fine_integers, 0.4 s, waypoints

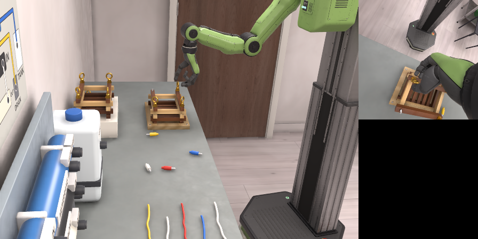R 589 -171 136, 56 -19 -81, -75 30 -59, 25, tips 15 27 125, 24 66 125, 7 66 126, -10 40 66. Base. Camera 1124 1484 784, -28 -86 -43, -96 29 5
58936,-17109,13576,-15096,22034,-6970,2451,1463,2670,12461,2377,6640,12547,666,6601,12557,-1000,4009,6551,0,0,0

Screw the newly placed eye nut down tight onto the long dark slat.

59614,-17412,12624,-17004,20136,-6458,2496,1367,2697,12492,2308,6671,12546,619,6641,12557,-1002,4008,6560,-78,0,5
